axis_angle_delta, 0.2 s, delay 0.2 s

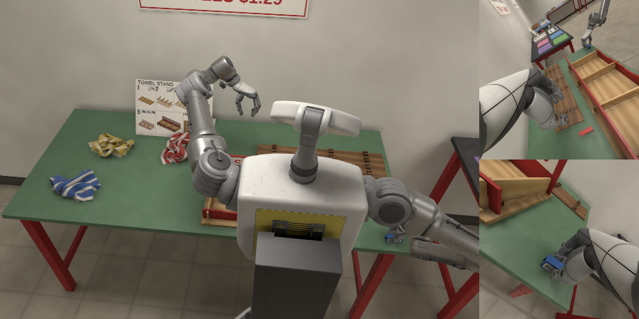R 370 -479 25, 0 0 -100, 100 8 0, 12, tips 16 34 134, 26 63 136, 7 63 135, -11 62 132. L 743 189 343, -14 -1 -99, -5 100 0, 34, tips 14 -26 134, 25 -76 135, 7 -76 135, -11 -76 132. Base. Camera -608 98 1363, 71 6 -70, 10 -99 1

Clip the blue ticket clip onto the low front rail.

right position: 0.0 0.1 0.2; rotation: 0.25 -0.11 0.96 0.1; gripper: 0.0; thumb: 0.2 1.6 -0.5; index: -0.2 -1.0 -0.3; middle: 0.0 -0.3 -0.1; ring: 0.0 -0.3 -0.1
left position: 0.0 0.0 0.0; gripper: 3.4; thumb: 0.1 -0.1 0.0; middle: 0.0 0.0 0.0
base: 0.0 0.0 0.0
